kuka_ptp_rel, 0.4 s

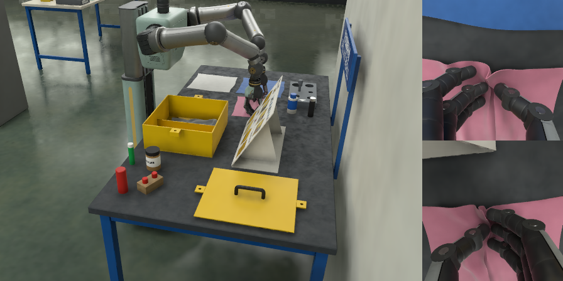R joints 107 15 -127 89 -58 17 -17, 562 -103 20, -1 -1 -100, -100 -1 1, 0, tips 0 -13 145, 23 2 145, 0 5 148, -23 -2 145. L joints 103 15 -120 88 -64 13 -17, 561 84 19, 0 0 -100, 100 1 0, 7, tips 0 11 145, 23 -30 147, 0 -14 147, -23 -16 147. Torso joints 666. Base. Camera 834 -1980 912, -22 84 -49, 97 26 1

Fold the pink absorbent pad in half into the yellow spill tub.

R: PTP_REL {A1 0.02, A2 0.02, A3 0.01, A4 0.06, A5 0.00, A6 -0.03, A7 0.03}
R: GRIP(0.4)
L: PTP_REL {A1 0.01, A2 0.02, A3 0.02, A4 0.05, A5 -0.01, A6 -0.03, A7 0.03}
L: GRIP(0.0)
L: SET_thumb({thumb_x 0.0, thumb_y -5.1, thumb_z 0.1})
L: SET_ring({ring_x 0.0, ring_y 5.5, ring_z 0.1})
